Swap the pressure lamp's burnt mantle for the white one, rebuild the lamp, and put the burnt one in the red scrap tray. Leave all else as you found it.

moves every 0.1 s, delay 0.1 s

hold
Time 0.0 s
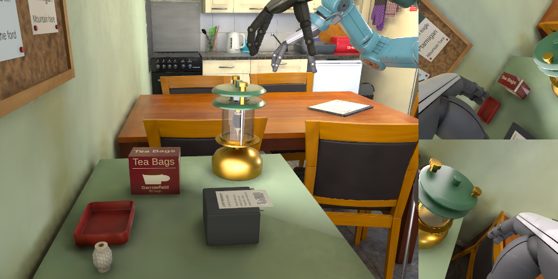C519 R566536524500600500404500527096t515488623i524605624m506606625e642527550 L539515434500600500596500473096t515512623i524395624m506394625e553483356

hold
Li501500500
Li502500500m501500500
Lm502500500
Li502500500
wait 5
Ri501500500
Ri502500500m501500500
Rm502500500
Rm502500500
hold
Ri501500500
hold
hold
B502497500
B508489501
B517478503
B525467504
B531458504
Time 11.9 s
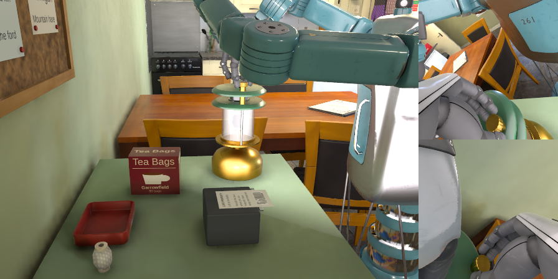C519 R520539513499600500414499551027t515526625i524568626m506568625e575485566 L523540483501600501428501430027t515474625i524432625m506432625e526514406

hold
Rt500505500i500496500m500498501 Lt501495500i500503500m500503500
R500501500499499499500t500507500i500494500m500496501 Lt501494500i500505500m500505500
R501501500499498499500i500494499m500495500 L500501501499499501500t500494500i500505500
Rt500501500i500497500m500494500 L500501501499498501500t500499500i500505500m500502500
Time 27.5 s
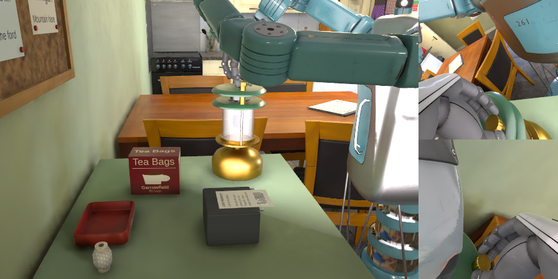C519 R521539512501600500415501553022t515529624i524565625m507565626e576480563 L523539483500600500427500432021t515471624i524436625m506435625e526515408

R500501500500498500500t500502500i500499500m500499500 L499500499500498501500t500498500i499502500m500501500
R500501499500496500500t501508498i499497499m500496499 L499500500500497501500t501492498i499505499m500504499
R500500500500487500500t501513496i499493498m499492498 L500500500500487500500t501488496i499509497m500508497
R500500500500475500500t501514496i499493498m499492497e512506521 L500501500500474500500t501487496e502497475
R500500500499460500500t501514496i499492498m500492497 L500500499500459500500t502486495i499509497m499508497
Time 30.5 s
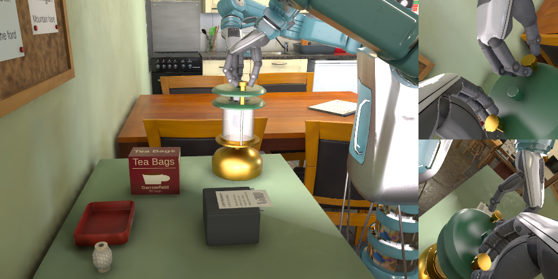C519 R520539513499600503487503401024t515528624i524567625m506566625e574506576 L524540484501600500592499461024t515473624i525434626m506433625e535483404

R501499500498552501500m500501500 L499500499501552500500
R501500500499550501500t500499500i500501500e519472506 L499500500501550500500i499499500
R500500499499549501500 L498500500501549500500t501501500
R500499499499549501500 L498500500501549500500e490536500
R500500499499551501500 L499500500500551500500e485551516
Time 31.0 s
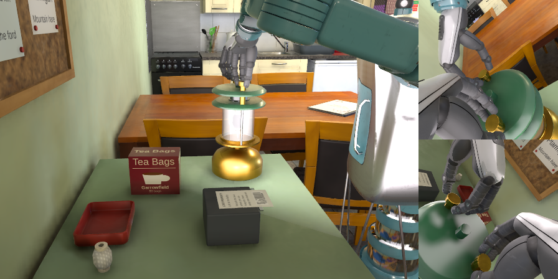C519 R521539513499600502412500452026t515527624i524568625m506567626e586493583 L523539483500600500523500403026t515473624i524432626m506433625e533497388

R500500500499553501500 L499501500500553500500
R499500500499556501500e481473462 L499502500500556500500
R499499499500559501500 L499500501500558501500
R500499499500544501500 L500500500501543501500
R500500500500520500500 L500500500500520500500
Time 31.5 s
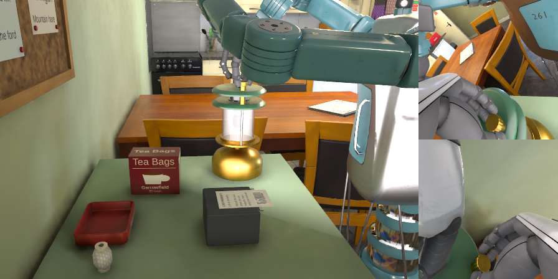C519 R521539512499600501411499546026t515526624i524568625m506567626e579480567 L523539483501600501432501427027t515474624i524432626m506433625e527513403

hold
R501500500 L501500501
R501500499501500500500
hold
hold
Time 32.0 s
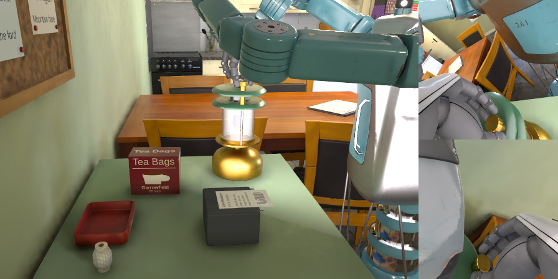C519 R521539512499600501416498554026t515526624i524568625m506567626e577478562 L523539483501600501426501433027t515474624i524432626m506433625e526514407

hold
L499500499
hold
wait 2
R500501500499499499500t500503500i500496500m500496500 L501500501t500497500i500505500m500504500
R499501501498499499500t500504500i500495500m500495500 L502500501500499501500t500495500i500506500m500505500
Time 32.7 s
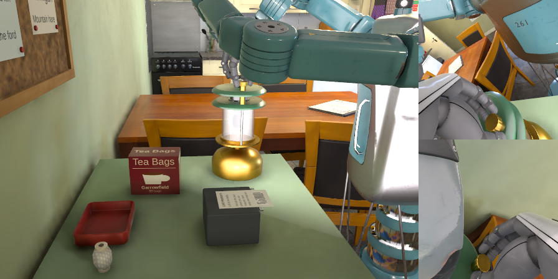C519 R521539512499600501416498554026t515526624i524568625m506567626e577478562 L523539483501600500426501433027t515474624i524432626m506432625e526514407

R499500501498499499500i500495500m500495500 L501500501500498501500i500506500
R500500500499498499500t500501501i500495500m500496500 Lt500496500i500502500m500499500
R500500500500498500500t500505499i499498499m500498499 L500500500500499500500t500497499i500503499m500502499
R500500500500496500500t501511497i499496498m500495497 L500500500500496500500t500492498i499506498m500505498
R501500500500487500500t501516495i498494498m500493497 L500500500500486500500t501488496i499508497m500508497
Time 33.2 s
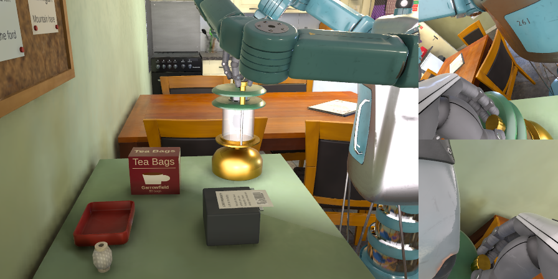C519 R521539512500600499414501551020t515528625i524563626m506563626e577479564 L523539483500600500427500431020t515471625i524436626m506435625e526514407

R500500500500474500500e512506521 L500500500500474500500t501490497i499506498m500505498
R500500500500459500500i499492498m500492497 L500500499500459500500i499506498m500505498
R500500500500448500500 L500499499500448500500t502488497i499507498m499506498
R500500501499446500500e519525534 L501499500500446500500t502486496i498508498m499507498
R500500501499449500500 L501499499501449500500i498509498
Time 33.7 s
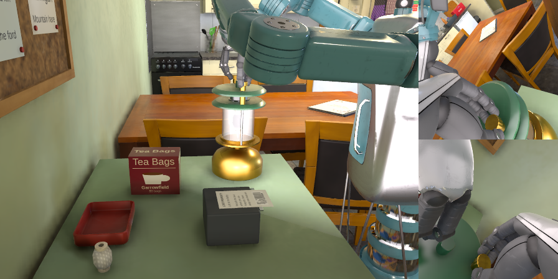C519 R521539512501600500400501498018t516531624i524563625m506563625e583485576 L523539483499600499476499403017t515469624i524438625m507437625e528512394

R500500500500450500500 L501500499501451500500
R500500500500451501500 L501500500501451499500
R500500501499450501500 L501500500500450499500
R500500501500448500500 L501500500500448500500e501473527
R500500500500445500500 L501500500500445500500
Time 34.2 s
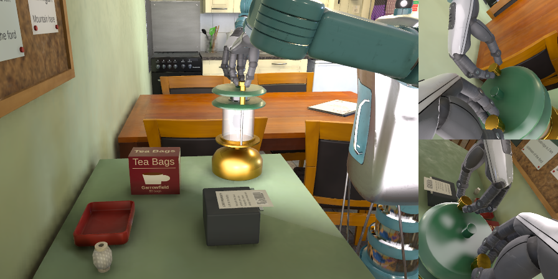C519 R521539513500600500440500420017t516531624i524563625m506563625e584499583 L524539483500600500562500421017t514469624i524438626m506437625e530501392

R500500500500442500500 L501500500500442500500
R499500500500440500500 L501500501499440500500e508471555
R499500500500439501500 L501500500499439500500e519460557
R500500500500439501500 L501500500499439500500t504486496m500507497e528457555
R500500500500456501500 L501500500499456500500e523471540
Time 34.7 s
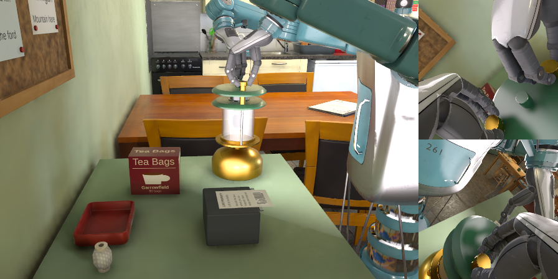C519 R520539513501600499540499408017t516531624i524563625m506563625e567507566 L524539484500600501599500514017t514469624i524438626m506437625e534485415

R500499500501480500500 L501499500499480500500
Rt499514496
L501500500
hold
hold
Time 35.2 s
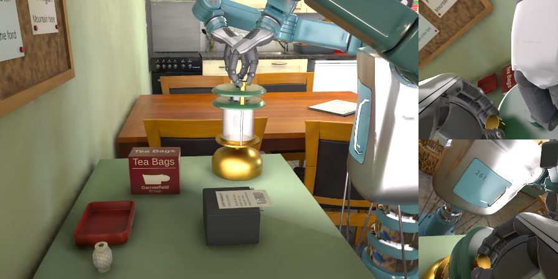C519 R520539512501600499572499431017t516531624i524563625m506562625e561506555 L524539484500600500586500551017t515469624i524438626m506437625e540478426

R500499501501502501500t499509497i499495498m500495498 L501500500500501499500t502491498i499506498m500504499
R500499501501506501500t500502500i500499500m500499500 L501500500500505499500t500498500i500501500m500501500
R500499501501516501500t500499500i500501500m500501500 L501500500500515499500t500501500i500499500m500499500
R500499501501528501500t500498500i500501500m500501500 L501500500500527500500t500501500i500499500m500499500
R500500501500543501500t500498500i500502500m500501500e524500541 L500500500500542500500t499502500i500499500m500498500e493503463
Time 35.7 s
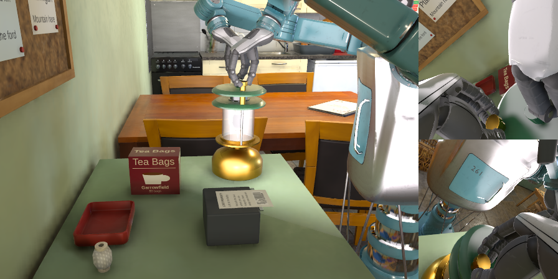C519 R520539513500600500564501424020t516529624i525564626m506564626e563506558 L524539484501600500591500542019t516470624i524436626m506436625e539478423

R501500501500555500500t500497500i500502500m500502500 L500500500500554500500t499503500i500498500m500497500
R501500501499561500500t500498500i500503500m500502499 L501500500500560500500t499503500i499497500m500497500e491516444
R501500500499561501500e537488538 L500500499501560500500t500502500
R501500499498557501500i500501500e534476527 L499499498501556499500i500499500
R501499499498553501500m500501500 L499499499501552499500i500498500
